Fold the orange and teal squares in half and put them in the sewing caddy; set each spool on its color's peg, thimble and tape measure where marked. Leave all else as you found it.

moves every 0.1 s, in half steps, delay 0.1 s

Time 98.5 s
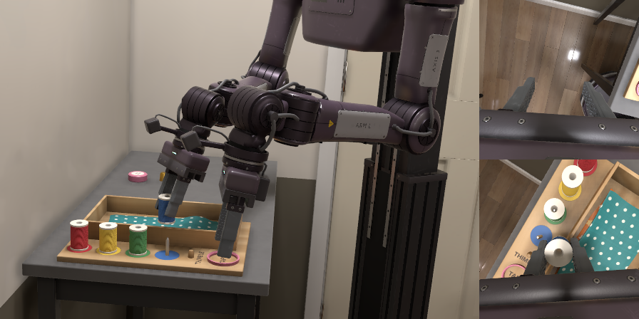C514 R470607552471594482446499584033e521554646 L498597489482598491494508600070e581556547

R508496475
hold
R500500504
hold
hold
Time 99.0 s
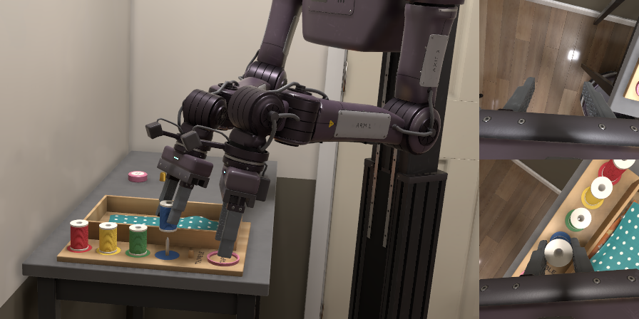C514 R471607545472594480442500582033e519553640 L498597489482598491494508600070e581556547

R500508504
R500518504
R500520504
R500518502
R500518502
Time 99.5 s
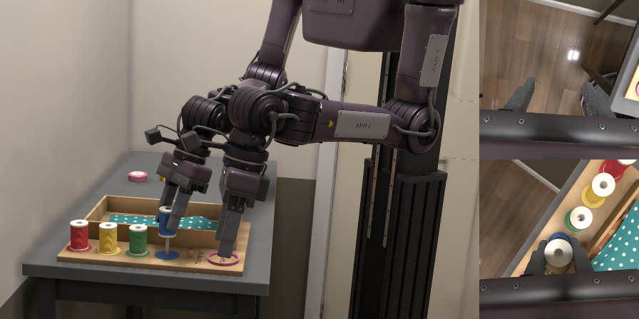C514 R471610545472594480442500582033e520554640 L498597489482598491494508600070e581556547

R502518502
R502524502
R500530502
R500528502
R500522502
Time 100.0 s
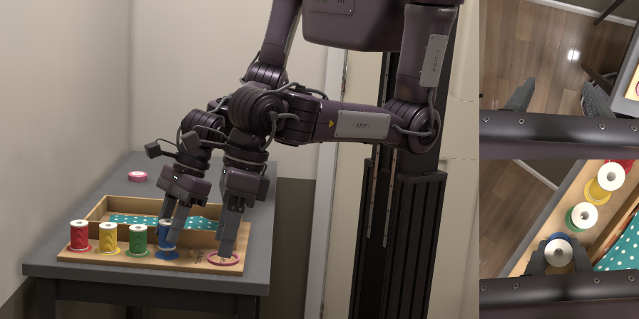C514 R471617545472594481442500582033e520554639 L498597489482598491494508600070e581556547

R502514504
hold
hold
R500500502500500500511
hold
hold
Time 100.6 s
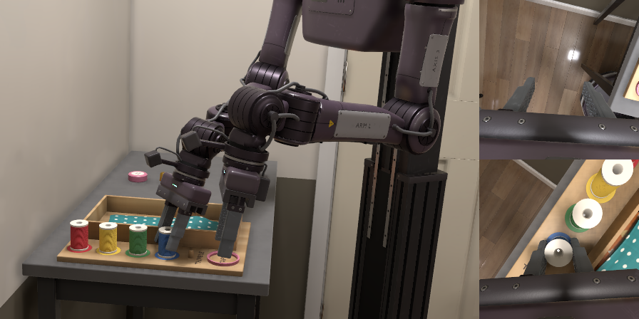C514 R471620545472594480442500582033e521554639 L498597489482598491494508600070e581556547

hold
hold
hold
R502486502
R502464502
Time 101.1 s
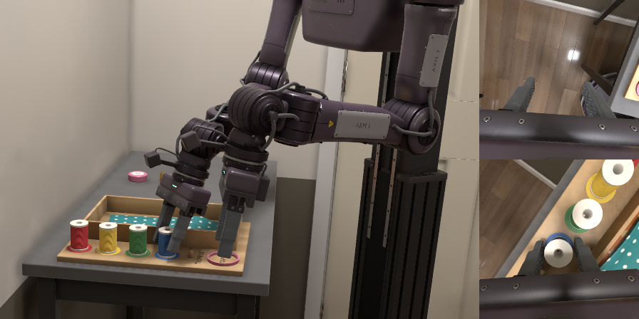C514 R471620545472594480442500582044e521554638 L498597489482598491494508600070e581556547

R500436504
R499408508500502500500
R496416539500510498494
R490454585500526498500
R485486620502536498500
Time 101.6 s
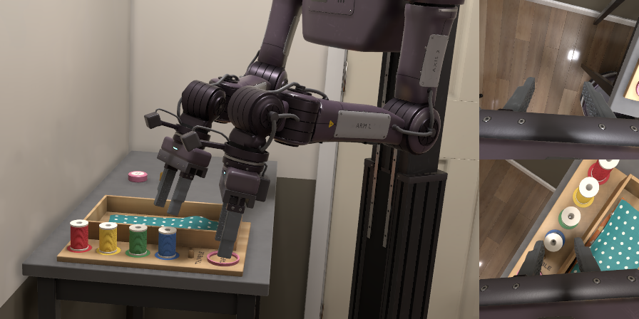C514 R470602551471594482447500585044e520554643 L498597489482598491494508600070e581556547

R482498632502538500500
R482500634500538500500
R482500632500540498500
R484500630502540498500
R486502630502538500500
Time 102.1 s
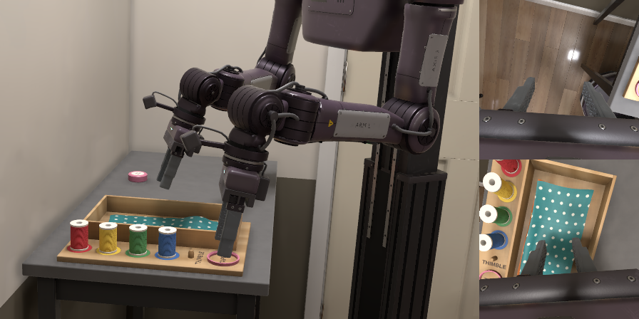C514 R465601586468595493481501598038e527553666 L498597490482598491494508600070e581556547

R486502630502538500500
R486500630502540498500
R484500628500540498500
R486500628500538500500
R486500628502538500500
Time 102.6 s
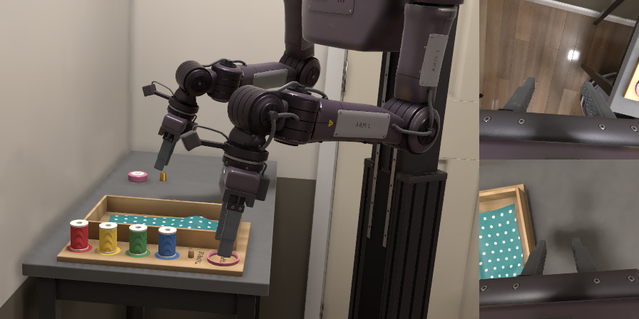C514 R461602621469595505518501598038e543549677 L498597490482598491494508600070e581556547

R486500628502538498500
R486500628500538498500
R486502628500540500500
R487510622500538500500
R488522610500534498500
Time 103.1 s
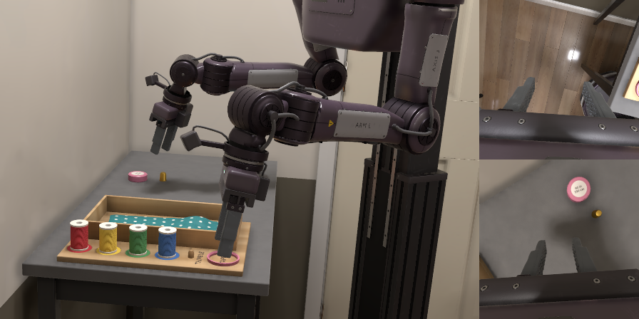C514 R457602657474595515552501586038e558550667 L498597490482598491494508600070e581556546

R492526587500526498500
R496524561500518500500
R497518534500510500500
R501508512502504500500
hold
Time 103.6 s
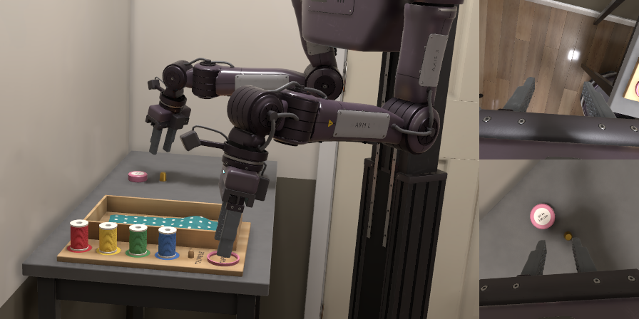C514 R455608674478596519566500575038e556552656 L498597490482598491494508599070e581556546

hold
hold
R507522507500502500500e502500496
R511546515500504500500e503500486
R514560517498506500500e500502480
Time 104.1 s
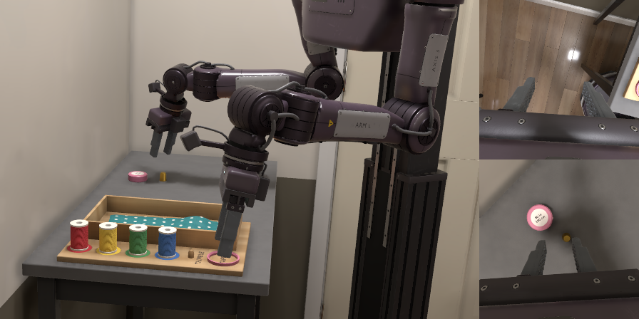C514 R456611676479596520567499574038e556552657 L498597490482598491494508600070e581556546

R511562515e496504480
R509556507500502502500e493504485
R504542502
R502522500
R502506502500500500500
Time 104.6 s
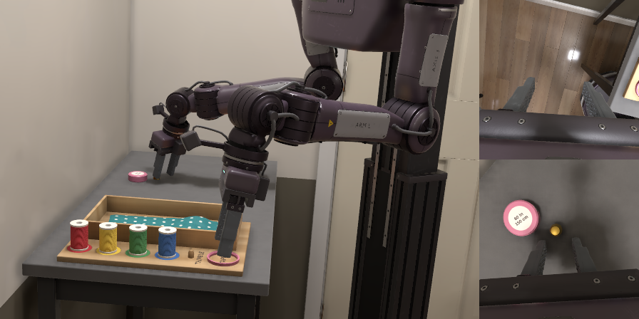C514 R457625678479596520569500572038e556553652 L498597490482598491494508599070e581556546

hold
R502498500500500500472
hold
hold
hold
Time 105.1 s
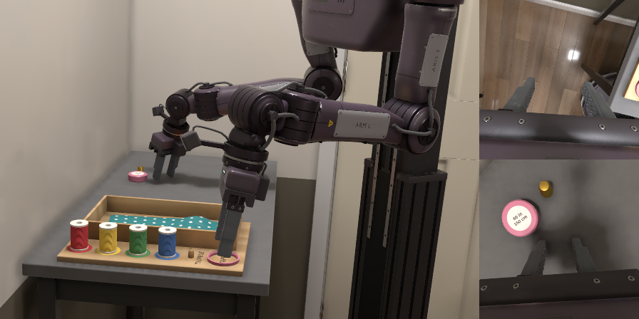C514 R457626678479596520569500572038e556553652 L498597490482598491494508599070e581556546

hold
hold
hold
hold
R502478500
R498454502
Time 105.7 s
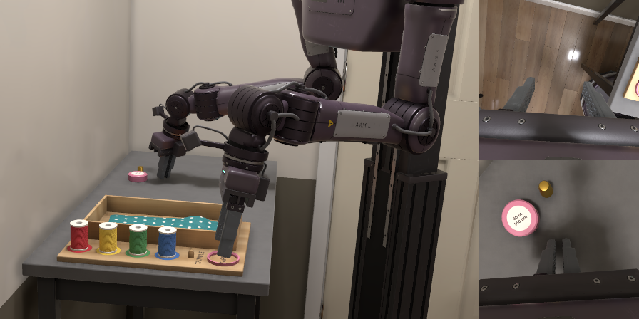C514 R457625678479596520569500572010e556553652 L498597490482598491494508599070e581556546

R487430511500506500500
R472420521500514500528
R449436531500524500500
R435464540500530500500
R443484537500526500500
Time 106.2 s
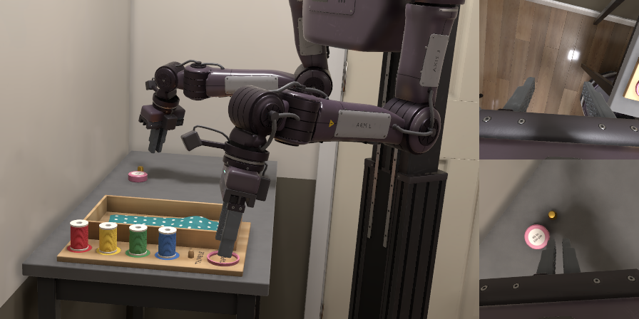C514 R449608683481596523578500562010e550554658 L498597490482598491494508600070e581556546

R462494526500518500500
R485498511500510500500
R498498504
hold
hold
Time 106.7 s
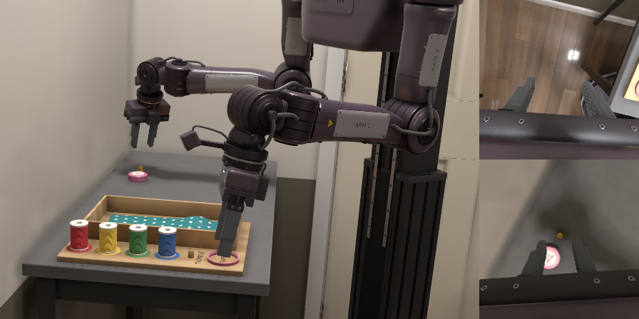C514 R441607688485596525585500552038e538554662 L498597490482598491494508599070e581556547

hold
hold
hold
hold
R500522502
R499546506
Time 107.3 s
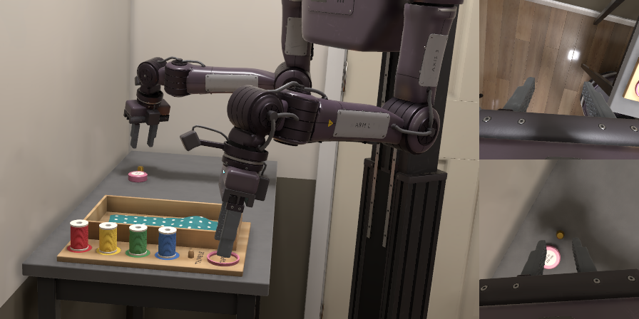C514 R441608688485596525585500552038e538554662 L497597490482598491494508599070e581556546

R499560508
R499562510
R500556504
R502542502
R502520500
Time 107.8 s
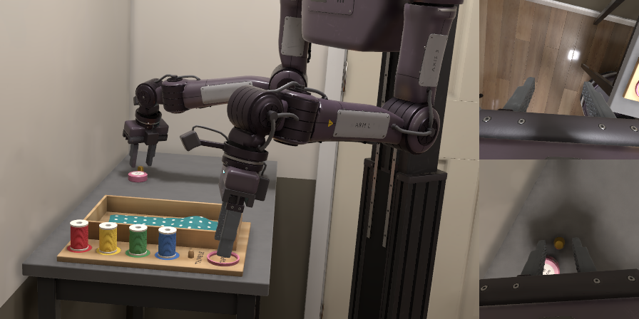C514 R440623690485596525585500552038e535555657 L497597490482598491494508599070e581556546

hold
hold
R502498500500500500472
hold
R502498500
hold
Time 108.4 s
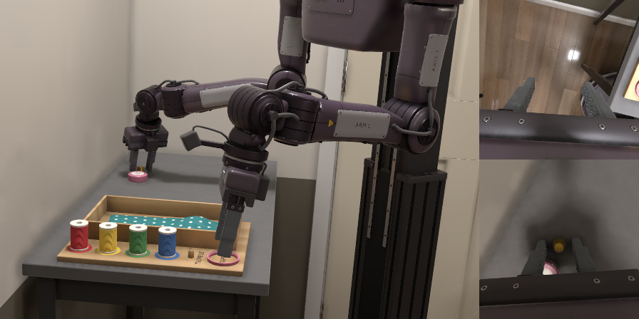C514 R440626690485596525585500552033e534555656 L498597490482598491494508599070e581556547

hold
hold
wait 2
R502476498
R503450492500498500500
R511430471500490500500
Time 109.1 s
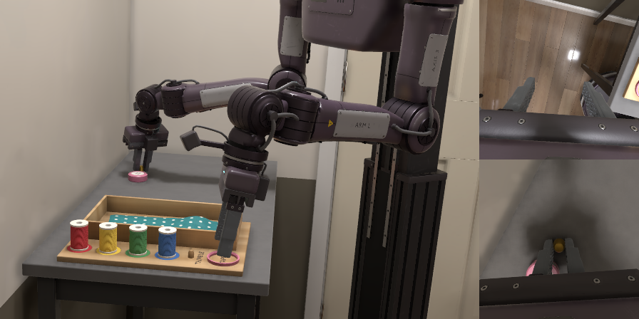C514 R440624690485596525585500552017e535555656 L497597490482598491494508599070e581556546

R519426444500484500500
R528448411500476500500
R534474388500468500500
R537492378500466500500
R535498378500466500500
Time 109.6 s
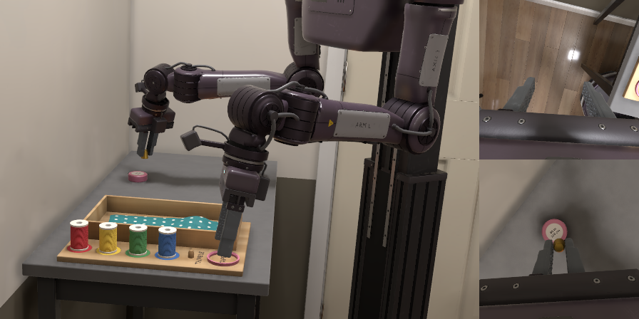C514 R446610671480596522574500567017e546554662 L498597490482598491494508599070e581556546

R535500378500464500500
R535500376498464500500
R537500376498466500500
R537500376498466500500
R537498376500464500500
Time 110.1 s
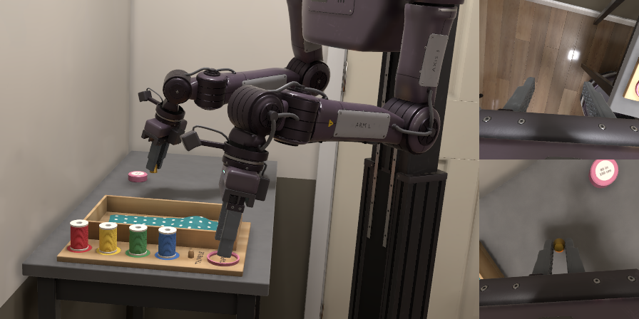C514 R456609638474595515548500587017e547551672 L498597490482598491494508599070e581556546

R535498376500464500500
R535500378498466500500
R537498376498466498500
R537498376500466500500
R537498374498466500500
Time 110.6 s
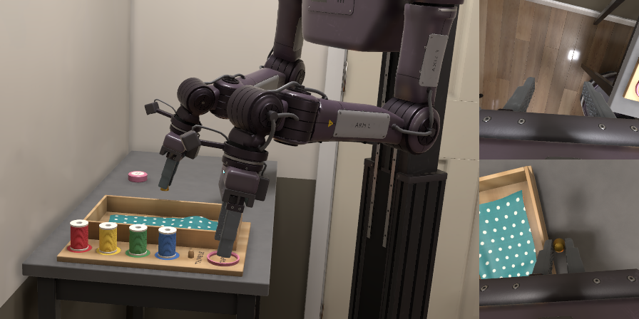C514 R465610604471596505517500598017e532551673 L498597490482598491494508599070e581556546

R537498376498464500500
R539496376498464500500
R539498376500466500500
R537498378500466500500
R536498388498468498500
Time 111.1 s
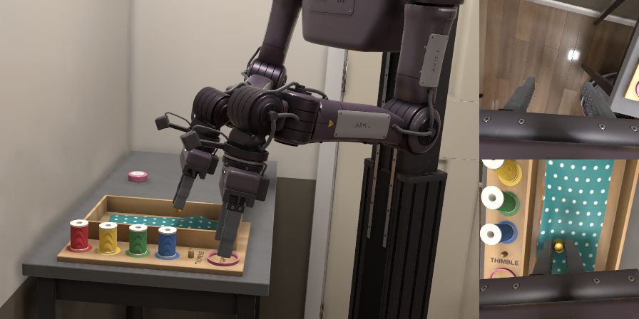C514 R476610570471595496485499599017e520554656 L498597489482598491494508599070e581556546

R533498401498470498500
R525498425498478500500
R515496450498486500500
R508498477
R504498496500498500500
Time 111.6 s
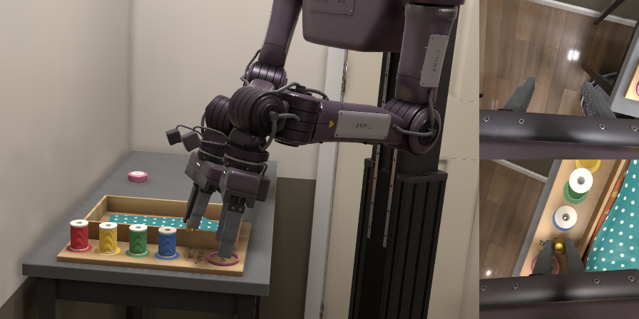C514 R483610545473596489462500592017e520553638 L498597489482598491494508600070e581556547

hold
hold
hold
hold
R501500506
hold
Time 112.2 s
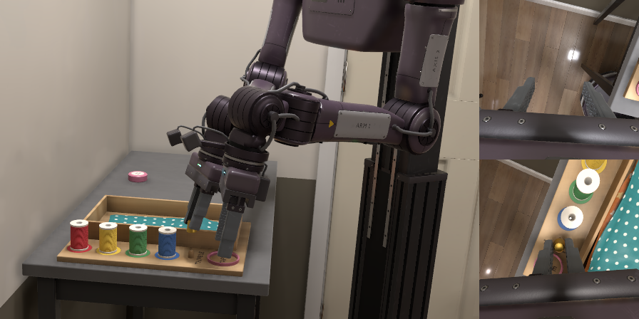C514 R483609544473596489461500592017e520553638 L498597489482598491494508600070e581556547

hold
hold
R502512502
R502526502
R502532502
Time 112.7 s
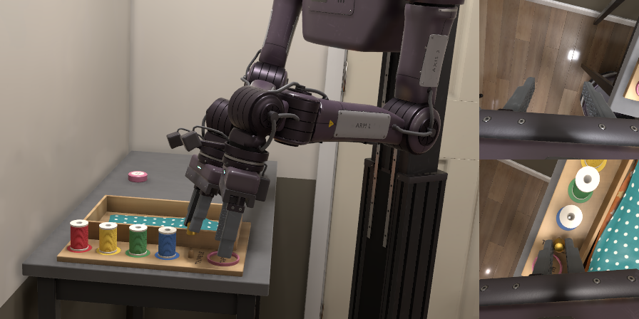C514 R483612545473596489461500592017e520553638 L498597489482598491494508600070e581556547

R502530500
R502524502
R502518502e498500498
R500516502
R500516504
